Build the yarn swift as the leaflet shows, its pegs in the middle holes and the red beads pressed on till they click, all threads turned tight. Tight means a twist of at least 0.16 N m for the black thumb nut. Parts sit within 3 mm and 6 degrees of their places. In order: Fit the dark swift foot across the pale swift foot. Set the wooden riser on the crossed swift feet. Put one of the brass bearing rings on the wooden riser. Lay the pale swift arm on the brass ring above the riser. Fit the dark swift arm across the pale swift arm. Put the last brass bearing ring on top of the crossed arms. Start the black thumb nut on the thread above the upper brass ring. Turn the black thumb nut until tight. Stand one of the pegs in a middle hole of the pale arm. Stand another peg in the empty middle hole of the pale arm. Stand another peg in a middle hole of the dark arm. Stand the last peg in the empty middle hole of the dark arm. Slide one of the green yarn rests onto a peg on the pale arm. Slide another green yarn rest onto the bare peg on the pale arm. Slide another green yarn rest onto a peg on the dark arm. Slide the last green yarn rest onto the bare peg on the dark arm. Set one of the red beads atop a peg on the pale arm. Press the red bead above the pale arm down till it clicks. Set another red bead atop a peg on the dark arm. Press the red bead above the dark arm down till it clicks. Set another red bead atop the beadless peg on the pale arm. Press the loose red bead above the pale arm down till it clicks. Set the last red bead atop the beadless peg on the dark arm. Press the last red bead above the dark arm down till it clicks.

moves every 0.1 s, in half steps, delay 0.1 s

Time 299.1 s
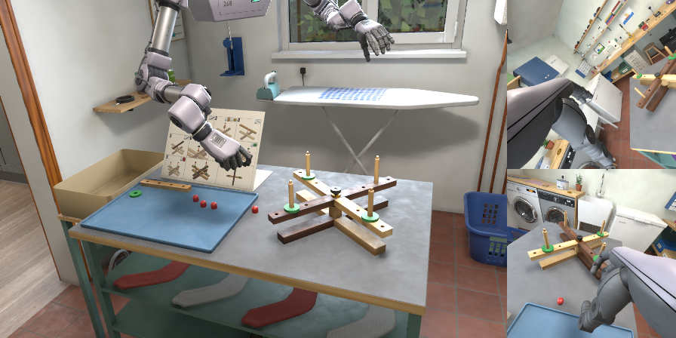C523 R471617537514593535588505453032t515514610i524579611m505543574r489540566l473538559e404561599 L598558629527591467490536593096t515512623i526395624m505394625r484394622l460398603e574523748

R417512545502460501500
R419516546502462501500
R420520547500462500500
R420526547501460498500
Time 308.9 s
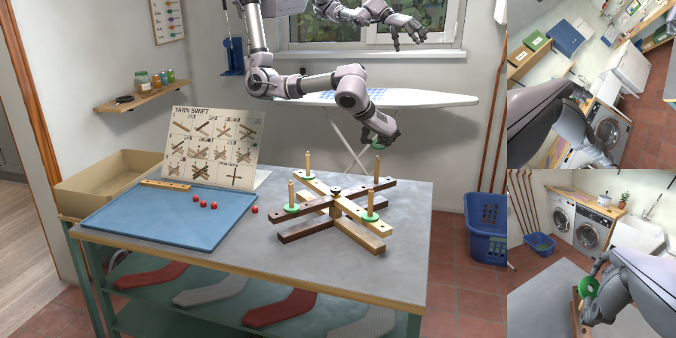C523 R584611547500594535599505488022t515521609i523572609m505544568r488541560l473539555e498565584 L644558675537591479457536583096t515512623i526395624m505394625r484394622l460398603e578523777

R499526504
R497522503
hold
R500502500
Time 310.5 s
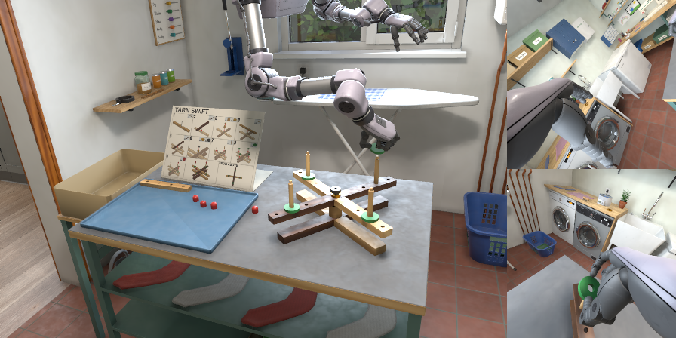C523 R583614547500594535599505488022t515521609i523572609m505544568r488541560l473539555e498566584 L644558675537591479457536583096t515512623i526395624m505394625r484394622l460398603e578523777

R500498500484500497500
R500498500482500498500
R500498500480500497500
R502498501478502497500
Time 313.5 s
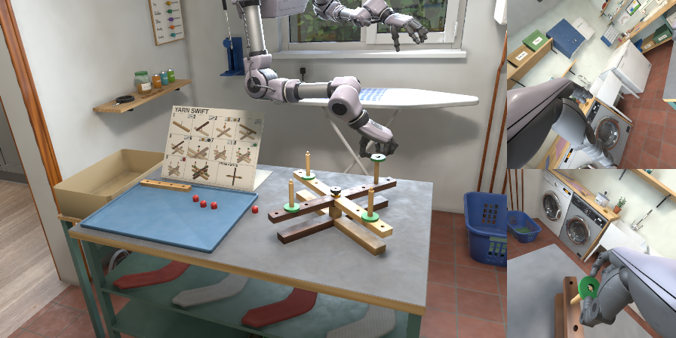C523 R584622547504600508599497487022t515521609i523572609m505544568r488541560l473539555e497569597 L644558675537591479457536583096t515512623i526395624m505394625r484394622l460398603e578523777

R499514502
R500510500
hold
R500502500
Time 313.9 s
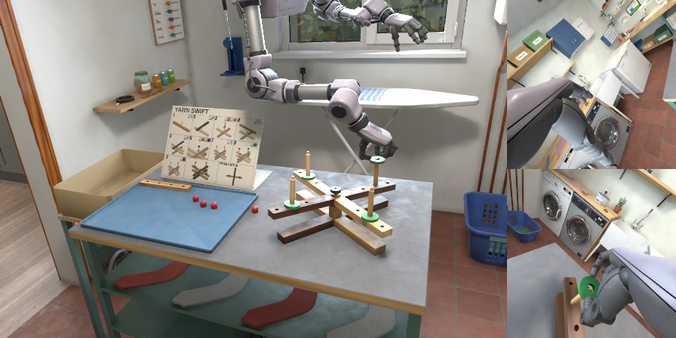C523 R584624547505600508599497487022t515521608i523572609m505544568r488541560l473539555e497569597 L644558675537591479457536583096t515512623i526395624m505394625r484394622l460398603e578523777

hold
hold
R500492500
R500484500
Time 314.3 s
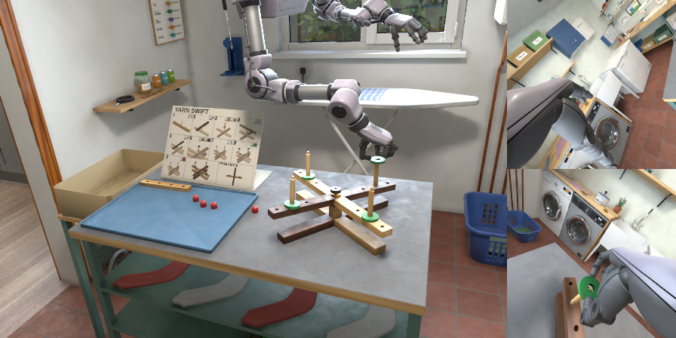C523 R584624547504600508599497487022t515521608i523572609m505544568r488541560l473539555e497569597 L644558675537591479457536583096t515512623i526395624m505394625r484394622l460398603e578523777

R500486500
R500494500
hold
hold
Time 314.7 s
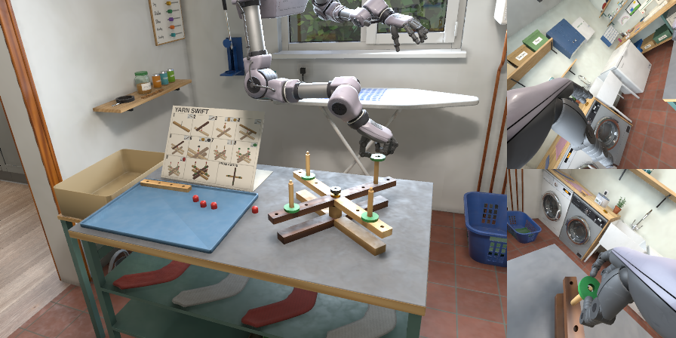C523 R584622547504600508599497486022t515521608i523572609m505544568r488541560l473539555e497569597 L644558675537591479457536583096t515512623i526395624m505394625r484394622l460398603e578523777

hold
R499500502503500499500
R497500501504500499500
R497502501
R500510500
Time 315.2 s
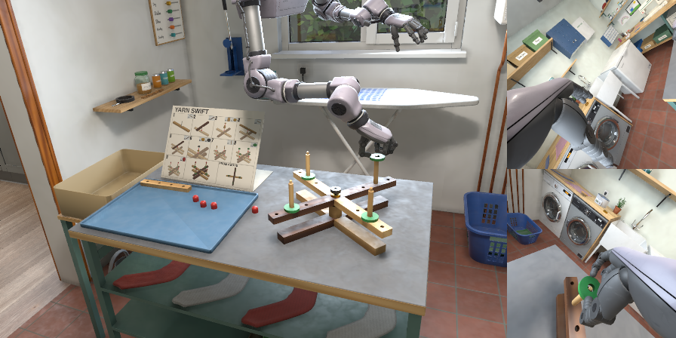C523 R583622547505599510599497486022t515521608i523572609m505544568r488541560l473539555e496569596 L644558675537591479457536583096t515512623i526395624m505394625r484394622l460398603e578523777

R499516502
R500512500
hold
R500502500
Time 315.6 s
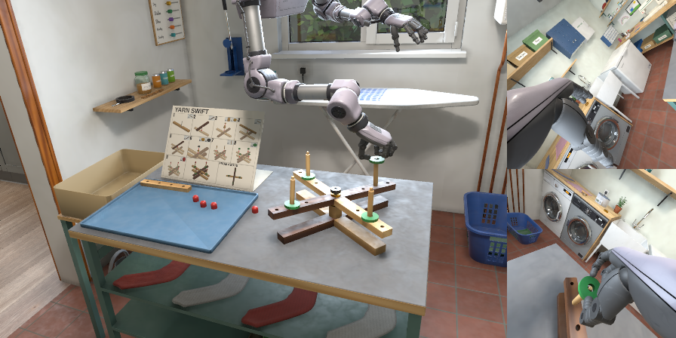C523 R583624547505599510599497487022t515521608i523572609m505544568r488541560l473539555e496569596 L644558675537591479457536583096t515512623i526395624m505394625r484394622l460398603e578523777

hold
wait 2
R500490500
R500482500
R500484500
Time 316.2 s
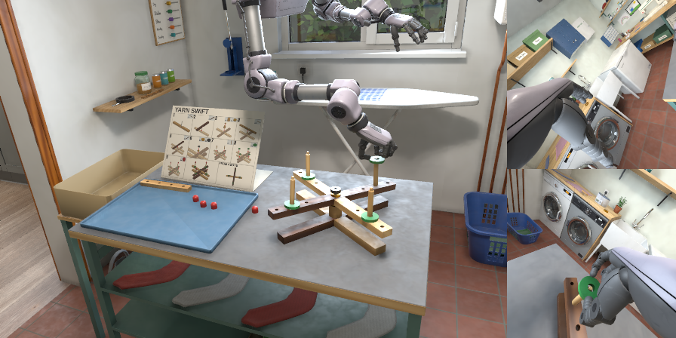C523 R583624547505599510599497486022t515521608i523572609m505544568r488541560l473539555e496569596 L644558675537591479457536583096t515512623i526395624m505394625r484394622l460398603e578523777

hold
R500500500
hold
hold
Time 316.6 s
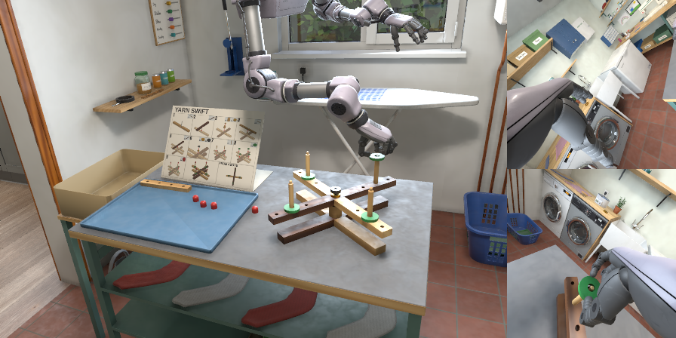C523 R583621547505599510599497486022t515521609i523571609m505544568r488541560l473539555e496569596 L644558675537591479457536583096t515512623i526395624m505394625r484394622l460398603e578523777

hold
hold
R500500500502500501500
R501500498
R503500499501500503500
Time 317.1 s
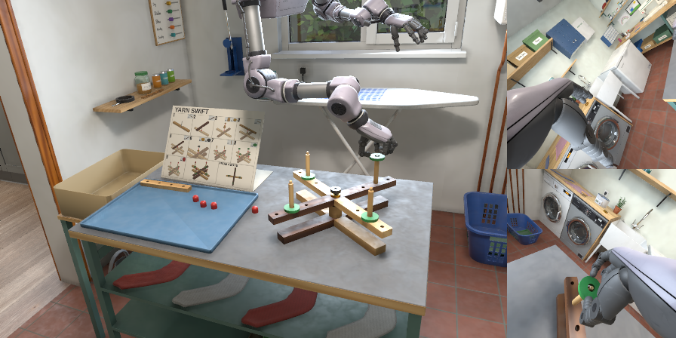C523 R583621547505599510599497486022t515521609i523571609m505544568r488541560l473539555e496569596 L644558675537591479457536583096t515512623i526395624m505394625r484394622l460398603e578523777

R503500499501500503500
R503500499503500503500
R501502498
R500510500
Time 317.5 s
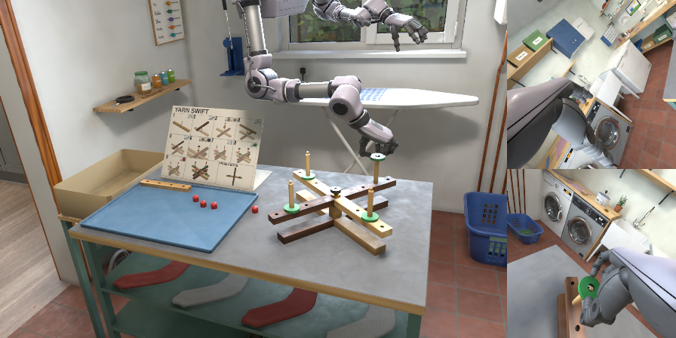C523 R584621547503599511599498486022t515521609i523571609m505544568r488541560l473539555e497569595 L644558675537591479457536583096t515512623i526395624m505394625r484394622l460398603e578523777

R499516502
R500512500
hold
R500500500
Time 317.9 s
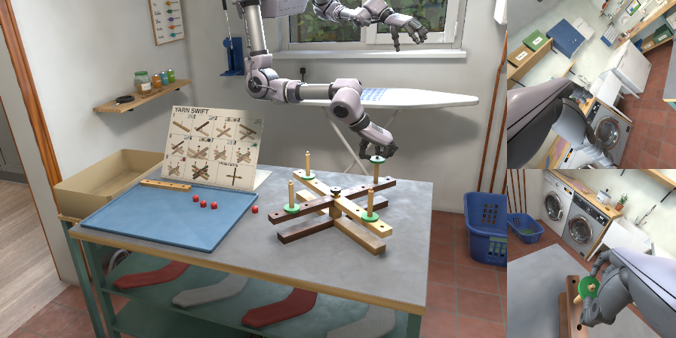C523 R583624547502599512599499486022t515521609i523571609m505544568r488541560l473539555e498568595 L644558675537591479457536583096t515512623i526395624m505394625r484394622l460398603e578523777

hold
hold
hold
R500516500
